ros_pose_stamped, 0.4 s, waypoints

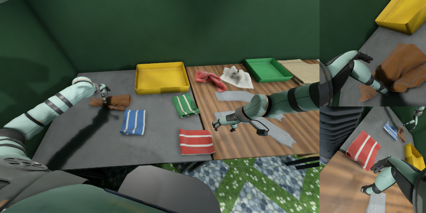R 422 -209 853, 0 -24 -97, 2 97 -24, 53, tips 13 7 104, 18 72 106, 3 72 105. L 489 458 852, 2 0 -100, -96 -29 -2, 81, tips 13 11 103, 18 -88 105, 3 -90 105. Base. Head 14 49. Camera 121 20 1382, 56 16 -81, 25 -97 -3
right_pose: {position: {x: 0.4225, y: -0.2091, z: 0.8535}, orientation: {x: -0.008, y: -0.993, z: 0.121, w: 0.001}}
right_gripper: {position: 0.0528}
right_thumb: {thumb_x: 0.0125, thumb_y: 0.0066, thumb_z: 0.1043}
right_index: {index_x: 0.0177, index_y: 0.0719, index_z: 0.1055}
right_middle: {middle_x: 0.0032, middle_y: 0.0721, middle_z: 0.1051}
left_pose: {position: {x: 0.4886, y: 0.4581, z: 0.8519}, orientation: {x: -0.805, y: 0.594, z: -0.008, w: 0.008}}
left_gripper: {position: 0.0806}
left_thumb: {thumb_x: 0.0128, thumb_y: 0.0106, thumb_z: 0.1032}
left_index: {index_x: 0.0181, index_y: -0.0881, index_z: 0.1046}
left_middle: {middle_x: 0.0034, middle_y: -0.0897, middle_z: 0.1053}
base: {forward: 0.0000, left: 0.0000, turn_left: 0.000}
head: {pan: 0.250, tilt: 0.848}

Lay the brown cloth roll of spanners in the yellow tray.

right_pose: {position: {x: 0.4227, y: -0.2090, z: 0.8534}, orientation: {x: -0.008, y: -0.993, z: 0.120, w: 0.001}}
right_gripper: {position: 0.0530}
right_thumb: {thumb_x: 0.0126, thumb_y: 0.0065, thumb_z: 0.1043}
right_index: {index_x: 0.0177, index_y: 0.0724, index_z: 0.1054}
right_middle: {middle_x: 0.0033, middle_y: 0.0723, middle_z: 0.1052}
left_pose: {position: {x: 0.4717, y: 0.4320, z: 0.8156}, orientation: {x: -0.794, y: 0.586, z: -0.097, w: 0.128}}
left_thumb: {thumb_x: 0.0123, thumb_y: 0.0105, thumb_z: 0.1037}
left_index: {index_x: 0.0181, index_y: -0.0883, index_z: 0.1050}
left_middle: {middle_x: 0.0035, middle_y: -0.0899, middle_z: 0.1053}
base: {forward: 0.0001, left: 0.0000, turn_left: 0.000}
head: {pan: 0.248, tilt: 0.848}
